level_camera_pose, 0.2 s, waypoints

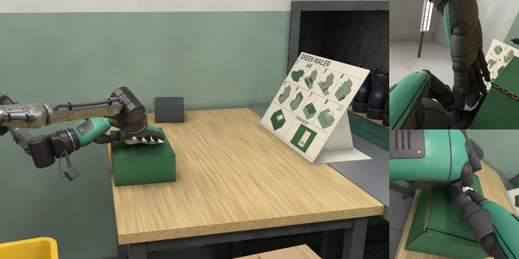R -144 405 1052, 2 99 11, 9 -12 99, 33, tips 63 100 75, 27 144 96, 5 154 102, -18 145 97, -40 124 84. L -183 350 1132, 61 37 71, -55 83 4, 0, tips 15 -42 123, 21 -53 126, 4 -52 125, -12 -47 121, -28 -49 109. Base. Camera 1211, 0 29 96, 100 0 0
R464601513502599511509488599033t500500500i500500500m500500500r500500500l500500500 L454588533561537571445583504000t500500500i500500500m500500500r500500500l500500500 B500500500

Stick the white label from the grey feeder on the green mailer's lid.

R464603513502599511510489599019t491504499i500498502m500499501 L453589532561537570445583504000t501488495i499510495m501506497
